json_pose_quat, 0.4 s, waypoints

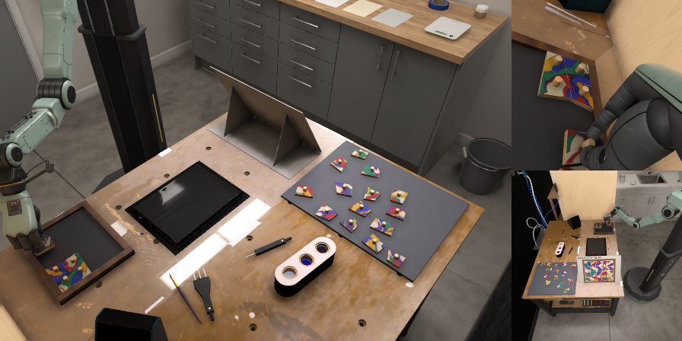R 763 251 58, 0 0 -100, 82 57 0, 2, tips 19 38 148, 22 66 150, 8 52 87, -13 48 77. Base. Camera 1253 1054 1027, -69 -22 -69, -30 95 0
{"arm": {"position": [0.763, 0.251, 0.058], "rotation": [0.002, 0.464, 0.886, -0.001], "gripper": 0.002, "thumb": [0.019, 0.038, 0.148], "index": [0.022, 0.066, 0.150], "middle": [0.008, 0.052, 0.087], "ring": [-0.013, 0.048, 0.077]}, "base": [0.000, 0.000, 0.000]}

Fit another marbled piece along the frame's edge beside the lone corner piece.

{"arm": {"position": [0.763, 0.252, 0.056], "rotation": [0.002, 0.468, 0.884, 0.000], "gripper": 0.000, "thumb": [0.020, 0.040, 0.148], "index": [0.022, 0.064, 0.149]}}
